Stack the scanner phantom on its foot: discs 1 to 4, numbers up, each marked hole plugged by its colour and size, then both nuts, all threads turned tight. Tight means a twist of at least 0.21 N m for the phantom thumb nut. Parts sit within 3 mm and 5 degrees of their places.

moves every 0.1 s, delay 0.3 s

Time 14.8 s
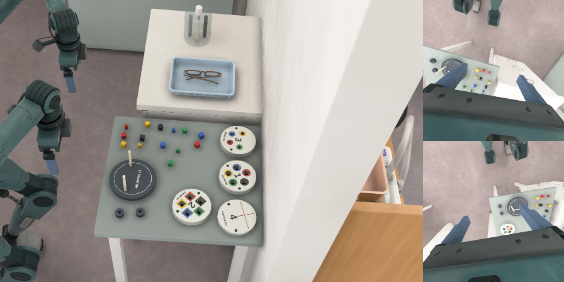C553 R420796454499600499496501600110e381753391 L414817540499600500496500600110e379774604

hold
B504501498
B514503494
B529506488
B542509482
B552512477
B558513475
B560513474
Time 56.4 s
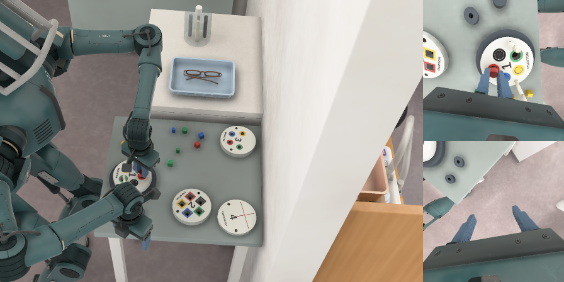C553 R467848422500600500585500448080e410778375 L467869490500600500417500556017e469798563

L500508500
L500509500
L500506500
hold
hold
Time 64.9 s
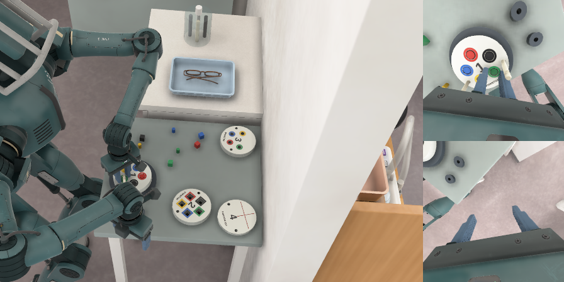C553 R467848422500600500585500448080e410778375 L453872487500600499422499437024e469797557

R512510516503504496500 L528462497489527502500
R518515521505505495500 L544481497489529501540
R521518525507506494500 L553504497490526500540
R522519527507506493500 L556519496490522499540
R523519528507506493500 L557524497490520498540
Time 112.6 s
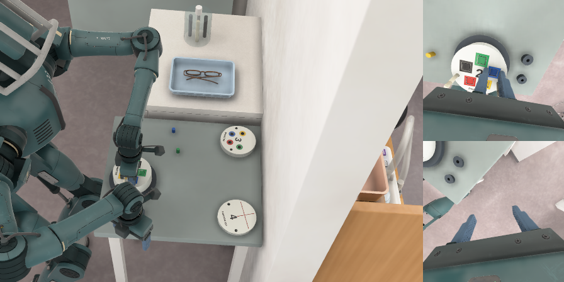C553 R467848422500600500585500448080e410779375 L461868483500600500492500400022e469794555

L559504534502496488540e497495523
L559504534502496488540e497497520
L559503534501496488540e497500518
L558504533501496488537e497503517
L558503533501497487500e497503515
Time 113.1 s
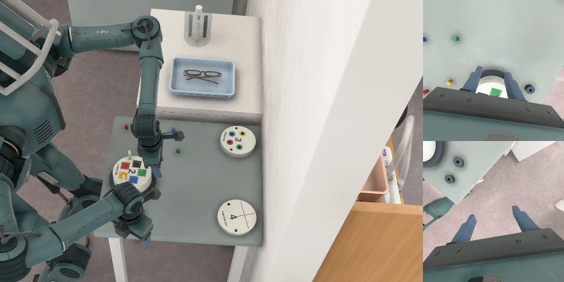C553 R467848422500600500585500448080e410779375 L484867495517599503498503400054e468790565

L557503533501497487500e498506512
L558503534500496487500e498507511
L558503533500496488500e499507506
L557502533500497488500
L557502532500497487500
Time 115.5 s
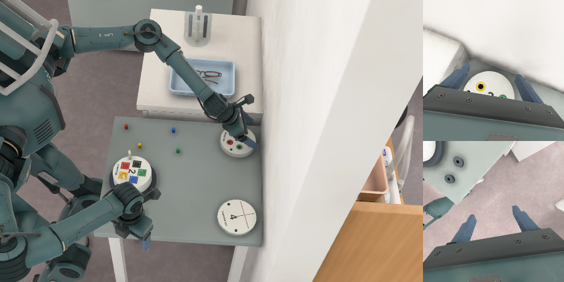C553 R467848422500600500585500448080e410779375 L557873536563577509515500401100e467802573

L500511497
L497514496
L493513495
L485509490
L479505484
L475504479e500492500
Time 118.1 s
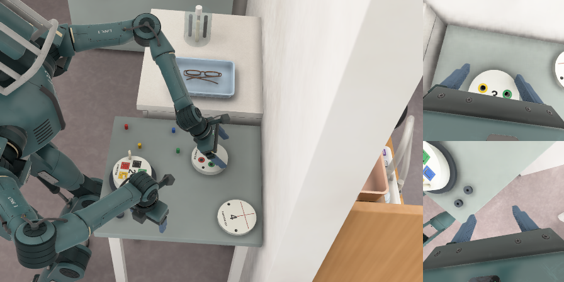C553 R479855441504600509587501450080e426779385 L533873516554584500487509401100e467796574

R530515550507498496500e527514534 L487502515501541509500
R530515551508498495500e525515536 L486502515499542507500
R530516552508498495500 L486502515496543504500
R531516552508498495500 L488502514494541503500
R531516552508498495500 L490504511493536501500
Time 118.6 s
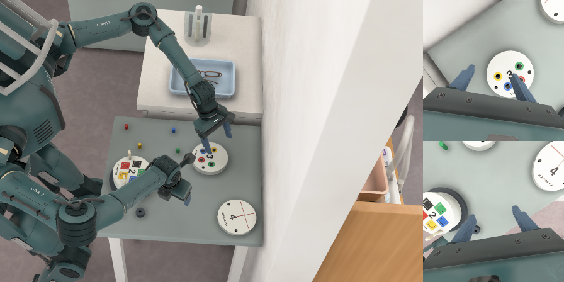C553 R495863468510597522589502454080e443786401 L527872523526594478423507436080e463797586

R528514546507498496500 L493504506494526500500
R521510535505499497500 L496503502497513500500
R513506521503499497500 L499501500499504500500
hold
R502500502
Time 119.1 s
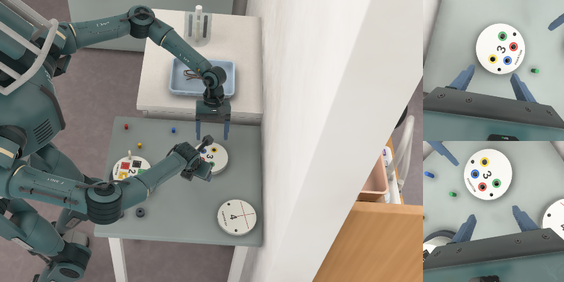C553 R511871495516592536591501458080e454798422 L522873529501591459400500497080e460806592

hold
hold
hold
R500500499
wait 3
R500504500 L499503499
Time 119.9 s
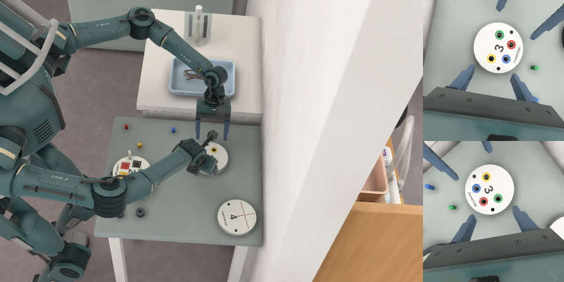C553 R514873500518591538591500459080e455801427 L521873529500591458400500500080e460806592

R500509501 L498508498
R500515501 L498514498
R500517500 L499517499
R500515500 L499515500
R500511501 L500511500
R500506502 L500506499
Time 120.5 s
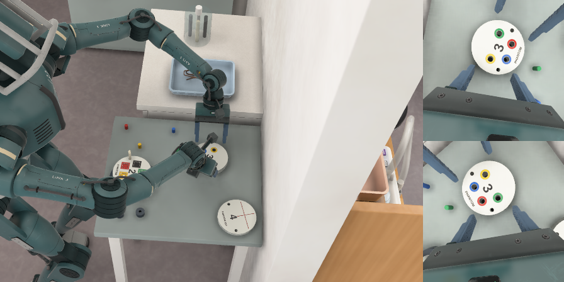C553 R514877500518591538591500459080e455803428 L521877529499591458400500500080e460808591

R501502503 L499502497
R501500505 L499500495
R501500506 L499500494
R501500506 L499500494
R501499506501500500497 L498499492
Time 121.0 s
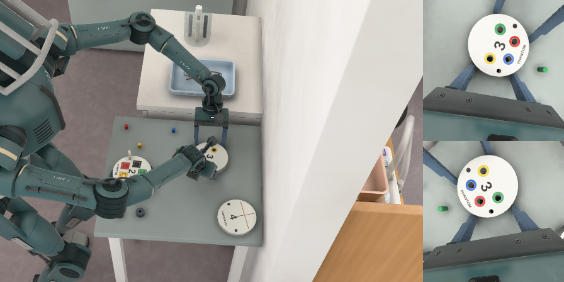C553 R515881501518591538591500459080e455807429 L520881528499591458400500500080e461810590

R500494506501500500509 L497493492
R498487506 L496486491e499490502
R491476503 L489477489e497484507
R483469500502499499500 L480471486
R475470496 L472472483
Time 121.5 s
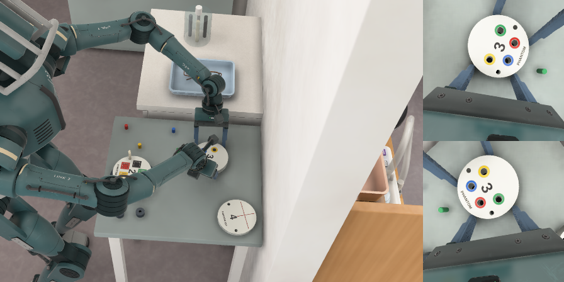C553 R515880502517591537591500458080e455806431 L520880527500591459400500499081e461810590

R470474494502498500500e493474475 L466476481498501500500
R466477493 L462478479
R463476492 L460477478498501501500
R460474490503498500500 L457476476498500501500
R458474489503497499500 L455475476
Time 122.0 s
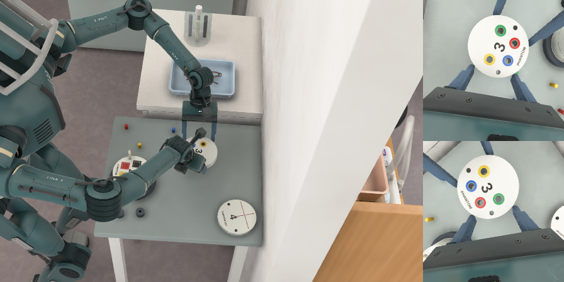C553 R503868497517592536591499459081e453794421 L509867523501591459400501498081e458801597

R456476489 L452477475
R454480488502497500500 L451481474498501501500
R452487487e479485474 L448489473498500501500e499488499
R451495487502497500500e479489476 L448495473e502490495
R453499488e480494477 L451499474497501501500e505494493
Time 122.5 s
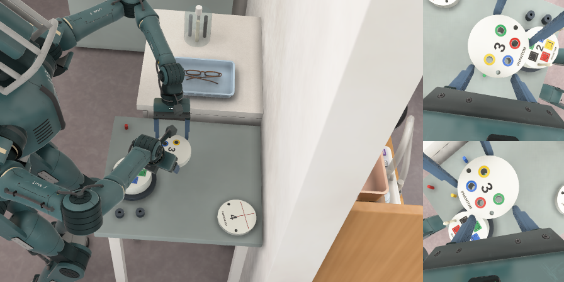C553 R482856488517591537592499460081e444782405 L486855514502592460400501496081e453793602

R458501490503497500500e482498479 L456501476e507496490
R469501494 L467501481
R481500499 L479500486
R491499503 L489499490
L495499492497502500500
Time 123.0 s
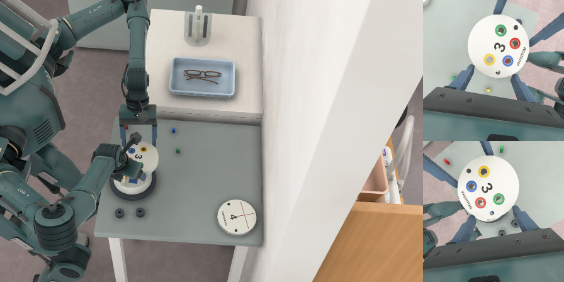C553 R458855479516592537592500461081e432776392 L462854505502592460400500494081e454788600

hold
hold
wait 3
R500500506503496499500 L497500494497501500500
R499502506 L496502494497500499500
R499501506502496499500 L496501494498500499500
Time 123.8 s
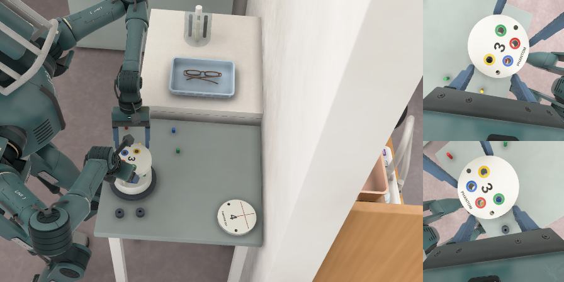C553 R455855478516592537592500461081e430776390 L459854503502592460400500494081e455788599

L498500494498501500500
R500500506 L499500494
R500501506503498499500 L499502495
R500502506 L499502494
R500502506 L499503494
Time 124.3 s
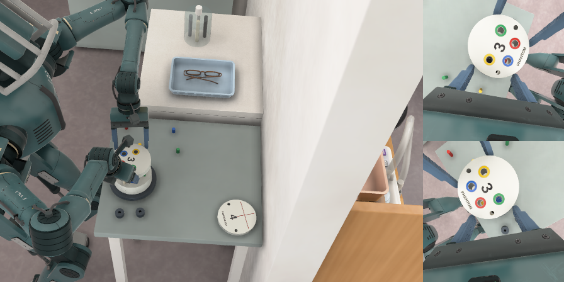C553 R454856478515592537593499464081e430777390 L458855503504592460400500492081e455788598

R500502506 L499502494
R500501506 L499501495
hold
hold
hold
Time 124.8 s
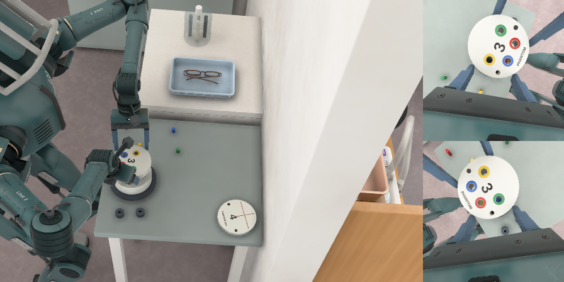C553 R454858478515592537593499463081e431778389 L458857503504592460400500492081e456789598

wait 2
R500500506 L498500495
R500502506 L498502495
R500506506 L499506494
R500510506 L499511494
R500515506 L499516494
R500517506 L499518495
R500514506 L498514495
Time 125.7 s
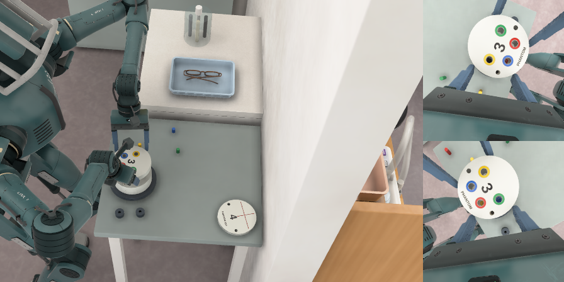C553 R454859478515591537593499464081e431779390 L458859504504592460400501492081e456790598

R499509506e505504504 L498509494
R500504505e503500503 L498504494
Re502501503
hold
hold
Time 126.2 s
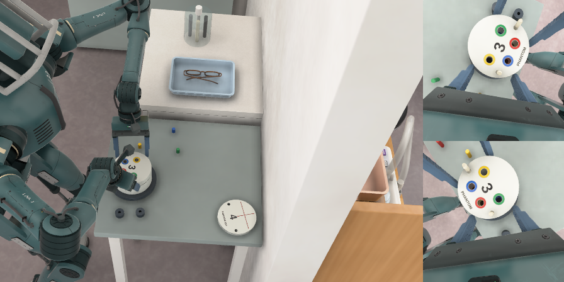C553 R454867478515591538593500464081e434784391 L458867504504592460400500492081e457795597

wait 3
R499500503502498500510 L499500497498502500507
R499500501502498500507 L499500499
R499497497 L500497503
R499494493500499500500 L501495507501500500500
R500489491498500501500 L502494512506497502500e498488500
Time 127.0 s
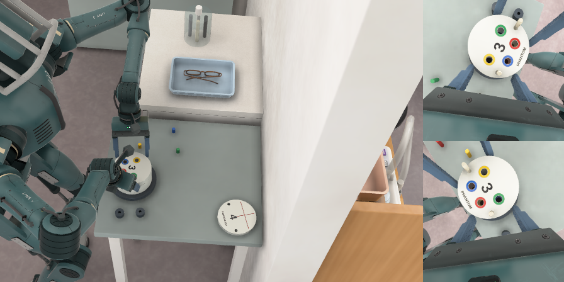C553 R454867478515591538593499464084e434783391 L458867503504591459400500492087e457795598

R503486487496502502492 L502498518513493504460
R508485472493503504500 L505511530521489505460
R512485455491504505500 L507522541526486505460
R514485445489505506500e472491480 L507522538522488504460
R514486444488506506500e476493484 L505516526515492502460
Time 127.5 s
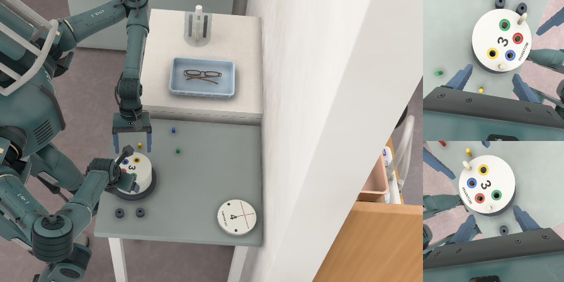C553 R454863474514592537593500464080e430781388 L459865508503594467401499488086e456791598

R514485444488506505500e478500485 L502511514508496501467
R514485442488506505500e479505485 L501507504
R514486443488505505500 L500504499
R514487447488505505500 L500502500500500500500
R511489460491504503500
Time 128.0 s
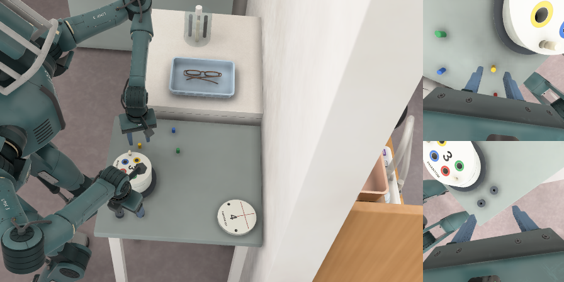C553 R461855447507598518589502455080e416778378 L462874524500600499404500470041e459790593

R507493473494503502500 L500500500
R504497486496502501500
hold
hold
R500500500
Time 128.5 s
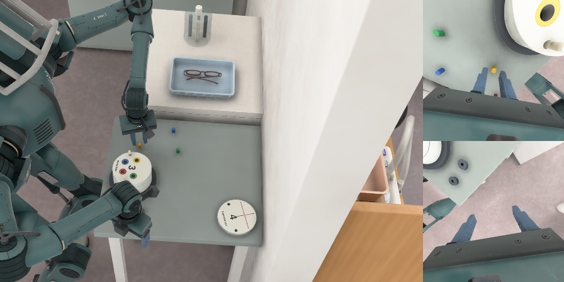C553 R466848423500600502586501448080e410779375 L462875524500600500404500470026e459791593

L500501500
L500504500
L500508500
L500509500
L500509500500500500483
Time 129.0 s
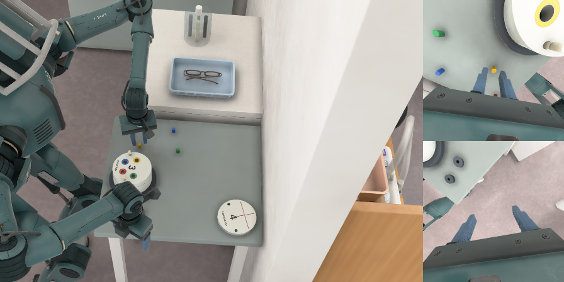C553 R467848422500600500585500448080e410779375 L462876524500600500404500470026e459791592

hold
hold
hold
L500500500500500500496
hold
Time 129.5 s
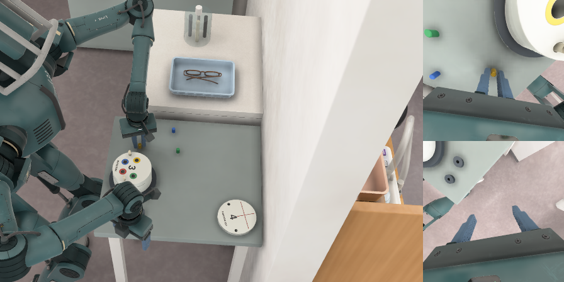C553 R467848422500600500585500448080e410779375 L462879524500600500404500470013e460793592

L500499500
L500491499500499500500
L500480497500498500500
L500465490500497500500e499479495
L500454480500496500500
L501455466500495500500
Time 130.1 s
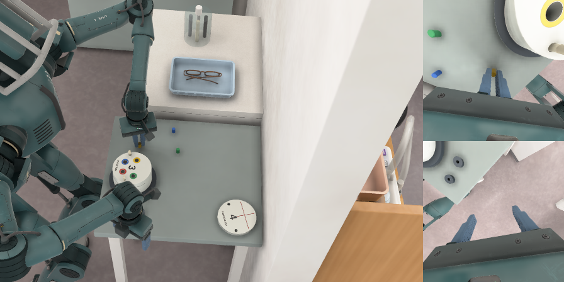C553 R467848422500600500585500448080e410779375 L462877523500600500405500470011e460792592

L502464457500495500500
L502475453500495500500
L501486457500495500500
L500501472e507498471
R500500500 L500513488500498500500e504503485
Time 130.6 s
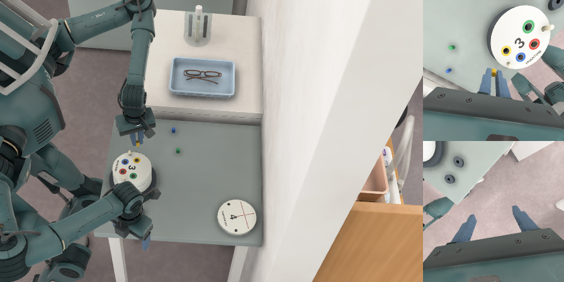C553 R467848422500600500585500448080e410779375 L462856508500600500407500462011e462781582

L501514497
L501508499
L501504500
L500503501
hold
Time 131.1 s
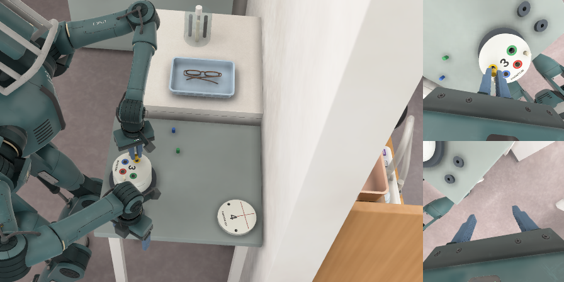C553 R467848422500600500585500448080e410779375 L462858497500600500409500458011e465781569

hold
hold
L500502500
L500504501
L500505501
L501506501
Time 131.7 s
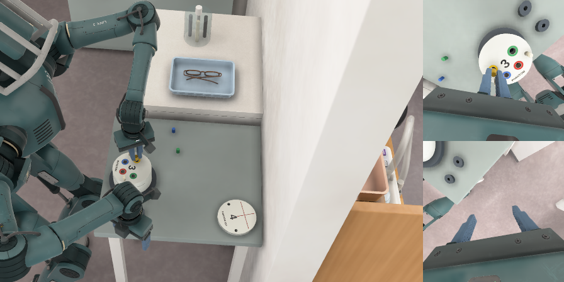C553 R467848422500600500585500448080e410779375 L462859498500600500409500458011e465781569

L501508500
L500509500
L500506500
hold
hold
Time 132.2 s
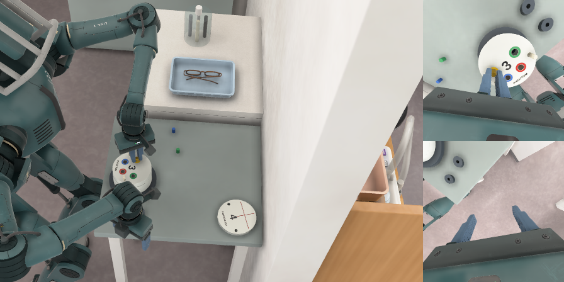C553 R467848422500600500585500448080e410779375 L462863498500600500409500458011e466783568

L500502500500500500510
L500502500500500500507
L499502500
hold
L499497500
L499488500
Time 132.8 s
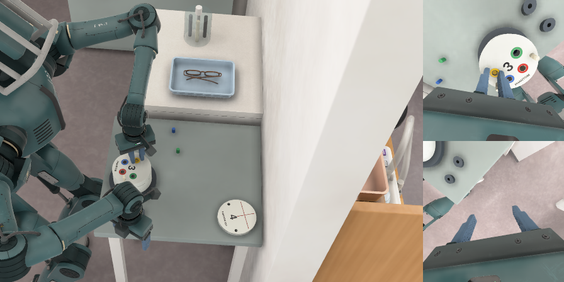C553 R467848422500600500585500448080e410779375 L463863498500600500409500458019e466784568

L501474503
L504460508500502500500
L511469519500505500508
L520495534500509500500
L525518544500511501500e490512539
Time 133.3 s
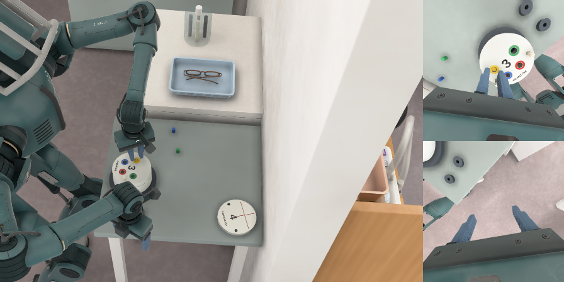C553 R467848422500600500585500448080e410779375 L463858498500600500409500458018e465781570

L527527546500512501500
L527529545500512500500
L526529545501512499500
L526528545501511499500
L525527543500511500500
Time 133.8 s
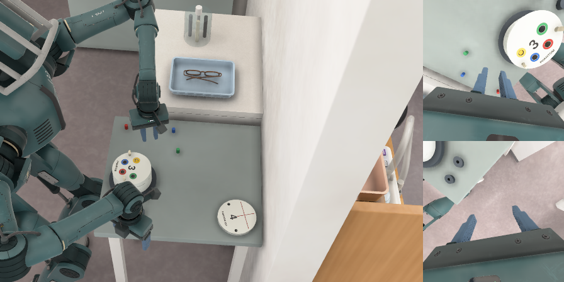C553 R467848422500600500585500448080e410779375 L473857516499600500404499473026e460783587

L521524537500509500500
L515517526500507500500
L509511514
L504507505
L500505501
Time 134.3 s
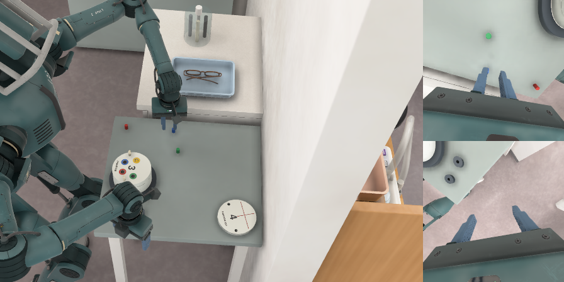C553 R467848422500600500585500448080e410779375 L487871538500600500400500492026e454792601

L500503499
L500501499500501500500e501496498
Le501496498
hold
hold
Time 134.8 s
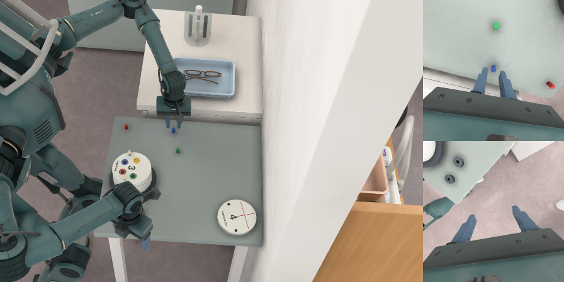C553 R467848422500600500585500448080e410779375 L489875542500600500400500495026e453794602

hold
L500504500
L499508500
L499510500
L500509500501500500483
L500505500
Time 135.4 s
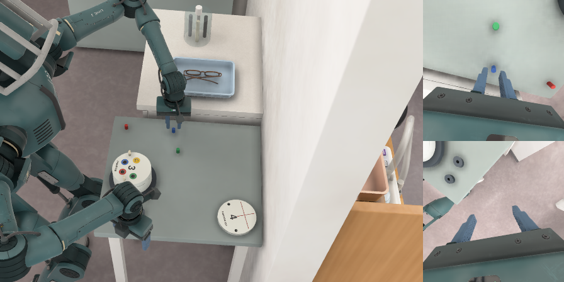C553 R467848422500600500585500448080e410779375 L489876542500600500400500496026e454794602

L500502499
hold
L500499499
L497492496
L492482489500501500497
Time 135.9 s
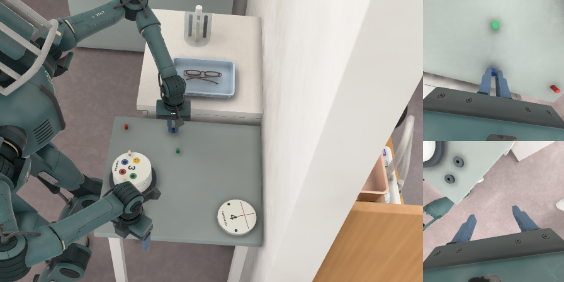C553 R467848422500600500585500448080e410779375 L489879542500600500400500496011e454795601

L482475475500502500500
L472472462500503500500
L467469456500503500500
L465469454500503500500e513480472
L465469454500503500500e513478468
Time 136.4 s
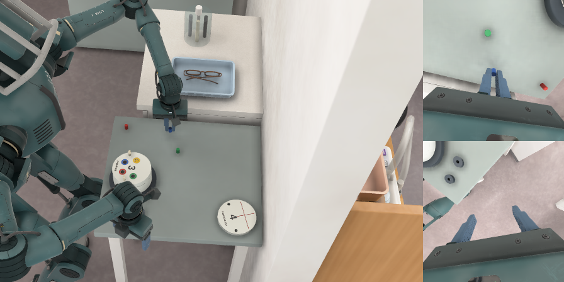C553 R467848422500600500585500448080e410779375 L485873536500600500400500498011e455792600

L466470454500503500500e512479465
L466471454499503500500e510480461
L467476456499503501500
L473492464500503501500
L481510475500503500500
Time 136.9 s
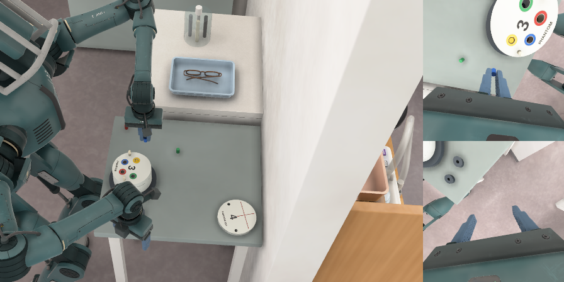C553 R467848422500600500585500448080e410779375 L466856512500600500400500503011e461782584

L490521487499503500500
L497522495
L500516499
L500509500
L500504500500500500500
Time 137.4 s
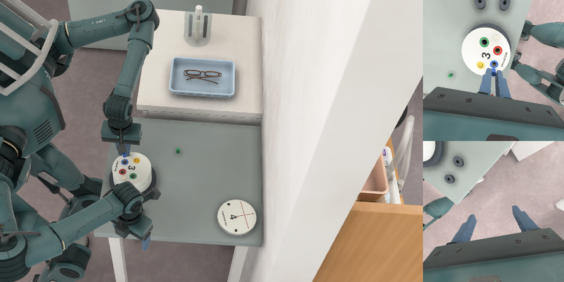C553 R467848422500600500585500448080e410779375 L454854496500600500400500509011e465779567

L500502500
hold
hold
hold
hold
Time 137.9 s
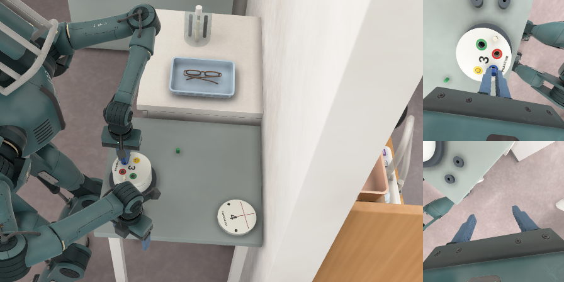C553 R467848422500600500585500448080e410779375 L453859496500600500400500510011e466782566

L500501499
L500503499
L500505500
L500508500
L500510500
L500507500
hold
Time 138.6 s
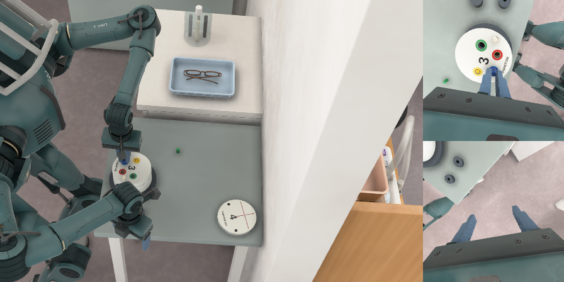C553 R467848422500600500585500448080e410779375 L453861496500600500400500509011e466783566

hold
L500501500500500500507
hold
hold
hold
L499496500500501500500
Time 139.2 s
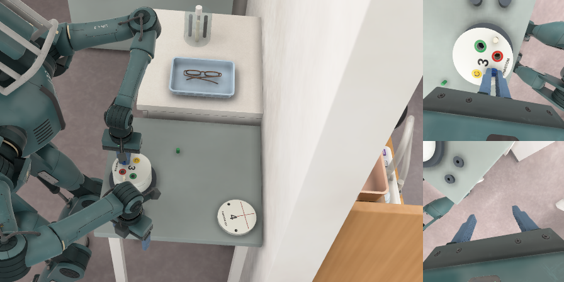C553 R467848422500600500585500448080e410779375 L453863496500600500400500509012e467784566

L499486500500503500500
L507474505501506500500
L519467513501511500500
L532480521500513500508
L541506527500512500500
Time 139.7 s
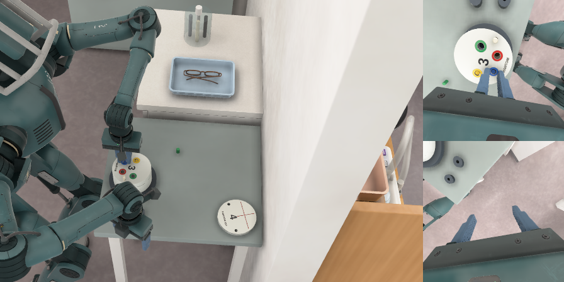C553 R467848422500600500585500448080e410779375 L453861496500600500401500511018e466783566

L546526530500510500500e497517524
L547533530500510500500
L546532529500510500500
L545532530501510500500
L539528526500508499500
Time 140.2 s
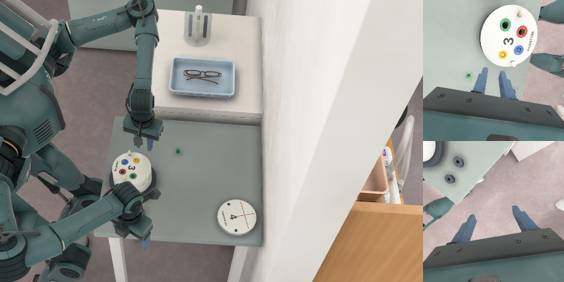C553 R467848422500600500585500448080e410779375 L471857507500600500405500531026e464784579

L528521519500506499500
L516513509500504499500
L506508503
L501505500
hold
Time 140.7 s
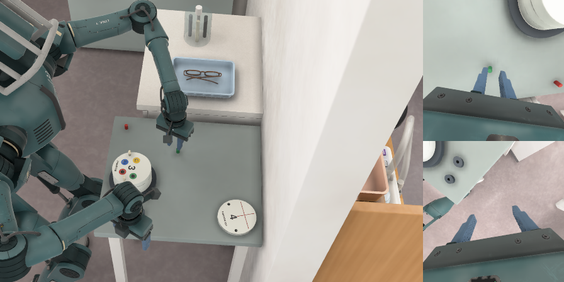C553 R467848422500600500585500448080e410779375 L492873520500600500411500545026e463794585

L500501500
hold
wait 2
L500504500
L500508500
L500510499
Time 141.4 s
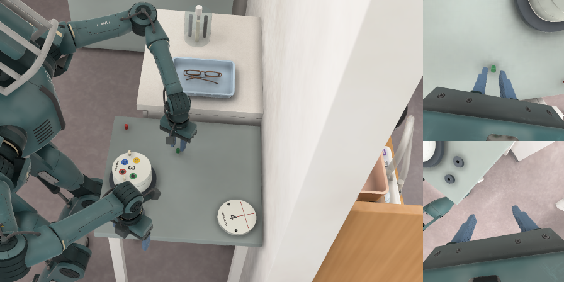C553 R467848422500600500585500448080e410779375 L494875521500600500412500547026e463796585

L500509499500500500483
hold
L500502500
hold
L500498500
